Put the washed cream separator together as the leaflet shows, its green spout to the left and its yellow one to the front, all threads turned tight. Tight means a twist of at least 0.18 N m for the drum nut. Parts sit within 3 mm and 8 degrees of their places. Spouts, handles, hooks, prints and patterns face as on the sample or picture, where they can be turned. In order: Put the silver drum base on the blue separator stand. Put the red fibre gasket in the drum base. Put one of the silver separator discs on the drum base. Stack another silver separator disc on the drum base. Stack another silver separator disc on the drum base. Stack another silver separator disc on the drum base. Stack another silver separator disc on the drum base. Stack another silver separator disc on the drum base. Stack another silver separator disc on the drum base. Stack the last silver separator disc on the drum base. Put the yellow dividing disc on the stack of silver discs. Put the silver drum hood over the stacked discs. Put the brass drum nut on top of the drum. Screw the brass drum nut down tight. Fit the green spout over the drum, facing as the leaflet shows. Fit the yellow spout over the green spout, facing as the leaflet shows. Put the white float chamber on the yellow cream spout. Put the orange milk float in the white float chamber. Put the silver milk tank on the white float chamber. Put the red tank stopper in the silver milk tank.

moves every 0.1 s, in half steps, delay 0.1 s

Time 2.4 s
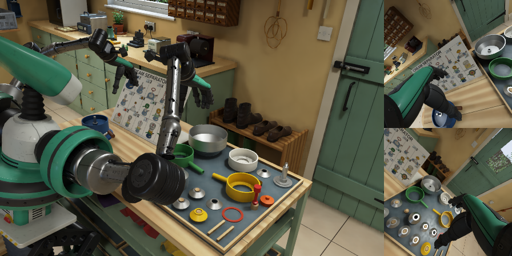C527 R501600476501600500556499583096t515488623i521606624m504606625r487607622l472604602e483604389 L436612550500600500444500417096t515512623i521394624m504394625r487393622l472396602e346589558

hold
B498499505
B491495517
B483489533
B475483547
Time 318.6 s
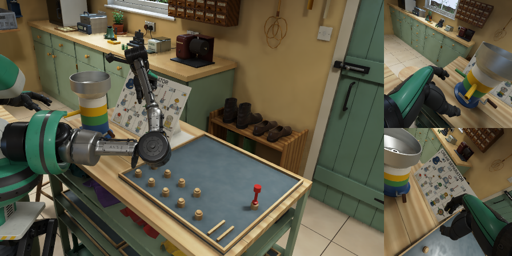C527 R460619535498600501521499598038t515520624i524574625m506573625r490540566l479539559e474629449 L345644567581558511514500401086t515504624i524403625m506403626r490459566l478461560e247663501

R586530437498516500500
R588530437498518498500
R588530437498518498500e480528443
R586530437498516500500e477528451
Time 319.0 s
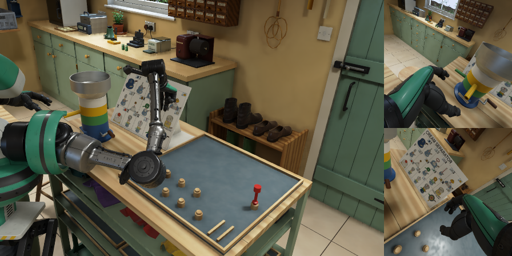C527 R479626521499600501533499594038t515520624i524574625m506573625r490540566l479539559e470635435 L345644567581558511514500401086t515504624i524403625m506403626r490459566l478461560e247664501

R586528439500516500500e475524453
R588528439500516498500e477520461
R588530437500516498500e479518467
R588530437500516498500e481514471
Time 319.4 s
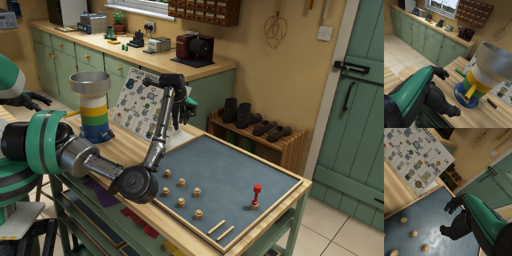C527 R496632509499600501543499590038t515520624i524574625m506573625r490540566l479539559e466639428 L345644567581558511514500401086t515504624i524403625m506403626r490459566l478461560e247664501

R588530437498516498500e485508478
R586528437498516498500e487504480
R586528437500514498500e488504484
R588530437500514498500e494506494
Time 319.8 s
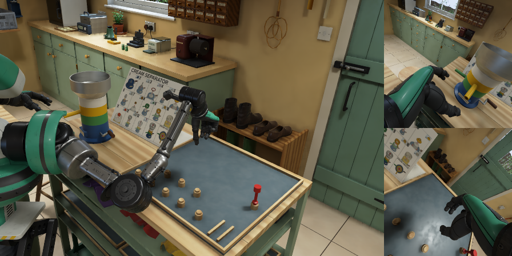C527 R514638495499600501553500585038t515520624i524574625m506573625r490540566l479539559e462641423 L345644567581558511514500401086t515504624i524403625m506403626r490459566l478461560e247663501

R588530439500514498500
R588530439500512498500
R588528439500512498500
R588528437498512498500
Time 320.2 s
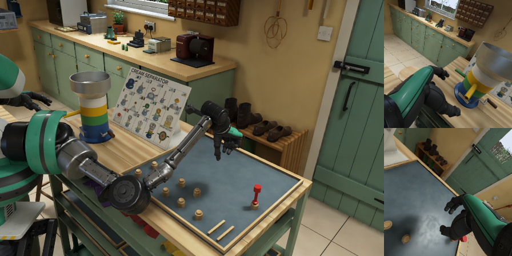C527 R533645481500600501561499579038t515520624i524574625m506573625r490540566l479539559e462642422 L345644567580558511514500401086t515504624i524403625m506403626r490459566l478461560e247664501

R588528439498510498500
R582526444500508498500
R574524450500508498500
R555518462
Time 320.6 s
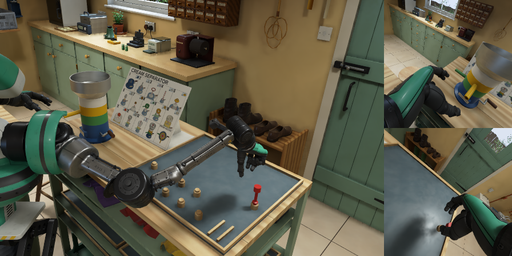C527 R551652468500600501567500574038t515520624i524574625m506573625r490540566l479539559e465638426 L345644567581558511514500401086t515504624i524403625m506403626r490459566l478461560e247663501

R535510477500504498500
R516502490
hold
hold
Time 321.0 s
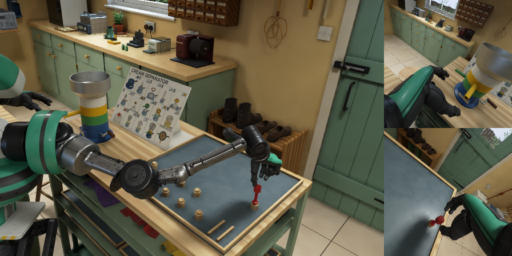C527 R560655462500600501569500572038t515520624i524574625m506573625r490540566l479539559e468634430 L345644567580558511514500401086t515504624i524403625m506403626r490459566l478461560e247664501

hold
hold
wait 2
R502514502
R502528504498500500500
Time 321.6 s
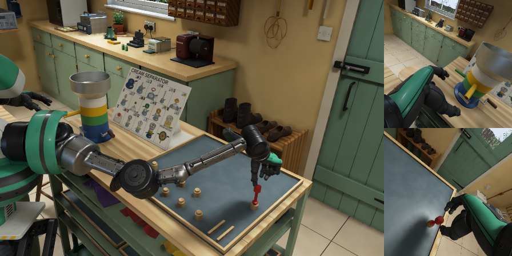C527 R560655462500600501569499572038t515520624i524574625m506573625r490540566l479539559e468635430 L345644567580558511514500401086t515504624i524403625m506403626r490459566l478461560e247663501

R502534504
R500534502
R500528500
R500518500
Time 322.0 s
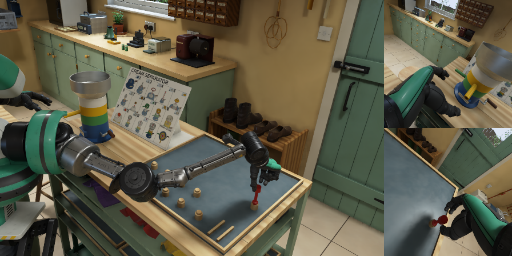C527 R560662462500600500569500572038t515520624i524574625m506573625r490540566l479539559e467637429 L345644567580558511514500401086t515504624i524403625m506403626r490459566l478461560e247663501

R500508500
hold
hold
Rt500503500i500498500m500497500
Rt500506500i500496500m500495500
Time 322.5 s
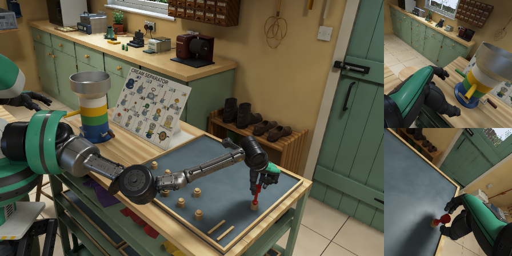C527 R560664462500600500569500572038t515520624i524574625m506573625r490540566l479539559e467639429 L345644567580558511514500401086t515504624i524403625m506403626r490459566l478461560e247663501

Ri500496500
Rt500505500i500496500m500495500
Rt500504500i500496500m500495500
Rt500504500i500496500m500495500
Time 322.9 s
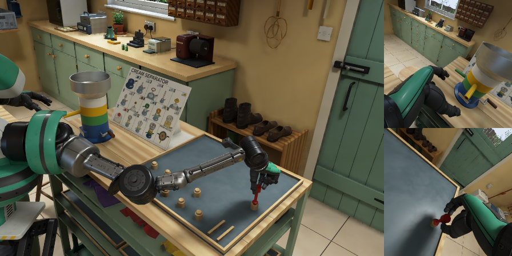C527 R560664462500600500569500572026t515527624i524569625m506567625r490540566l479539559e467639429 L345644567580558511514500401086t515504624i524403625m506403626r490459566l478461560e247663501

Rt500504500i500496500m500495500
Rt500504500i500496500m500495500
Rt500499500i500496500m500495500
Rt500503499i499499500m500499499
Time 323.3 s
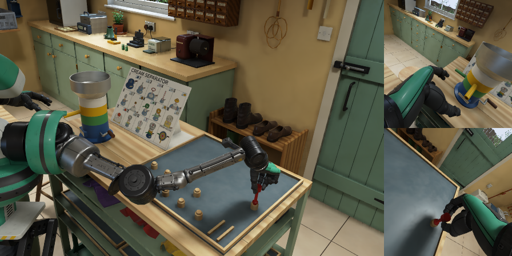C527 R560664462500600500569500572019t515529625i524564625m506562626r490540566l479539559e467639429 L345644567580558511514500401086t515504624i524403625m506403626r490459566l478461560e247663501

Rt501510497i499498499m500498498r500500498l500500499
Rt502516496i499496499m500496498r500500497l501500497
Rt501515496i499494498m500494498
Ri499493498m500493497r500500497l501501497
